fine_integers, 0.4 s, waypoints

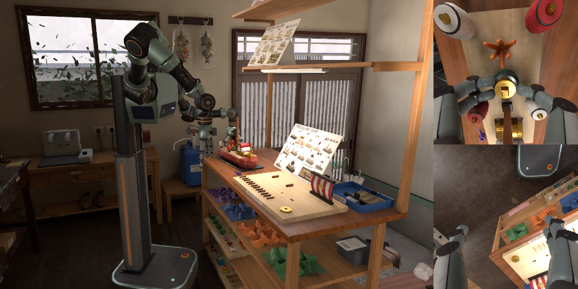R 410 -361 243, 0 0 -100, 0 100 0, 126, tips 0 -75 146, 12 74 147, -12 74 147. L 406 449 89, 0 0 -100, 87 50 0, 30, tips 0 24 129, 12 -24 131, -12 -23 130. Base. Camera 689 -1515 593, -19 95 -24, 98 19 -1
41035,-36099,24269,9,-31398,-10,12610,0,-7490,14558,1152,7365,14673,-1151,7365,14673,40567,44890,8902,15723,27169,-32,3038,0,2400,12939,1151,-2358,13065,-1152,-2339,13021,0,0,0

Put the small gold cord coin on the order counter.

41062,-36099,24265,9,-31391,-4,12610,0,-7487,14560,1152,7360,14675,-1151,7360,14675,40583,44890,8858,15713,27174,-26,2498,0,2176,12790,1151,-2038,13023,-1151,-2013,12969,-6,-27,-1
